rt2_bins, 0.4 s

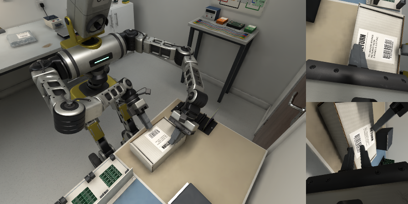R 420 2 86, 78 -1 -62, 62 -2 78, 16. L 544 22 82, 1 -61 -80, -100 2 -2, 0. Base. Camera 748 -314 707, -48 50 -72, 70 71 3

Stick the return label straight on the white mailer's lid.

0 165 121 144 127 128 145 218 128 128 128 128 128 128 255 128 128 128
